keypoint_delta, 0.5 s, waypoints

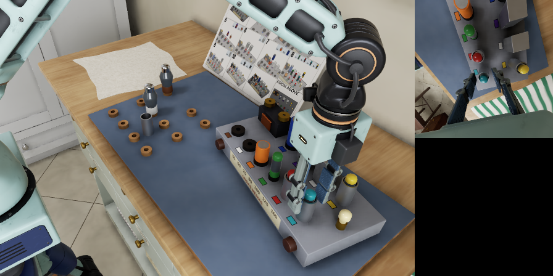R 182 476 387, 0 100 0, 92 0 40, 46. Base. Camera 600, 0 66 75, 100 0 0

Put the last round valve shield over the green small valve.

R468439528496501498504501502 B500500500
